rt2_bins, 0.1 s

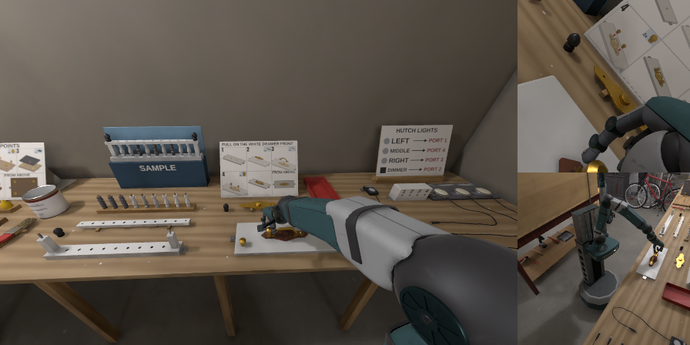R 495 244 906, 0 0 -100, 89 46 0, 2, tips 1 34 124, 29 58 125, 7 43 71. Base. Head 12 31. Camera 28 191 1451, 84 17 -52, 20 -98 0

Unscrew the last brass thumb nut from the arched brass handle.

0 128 128 128 128 128 128 235 130 126 128 126 130 128 128 128 128 128 128 128 128 128
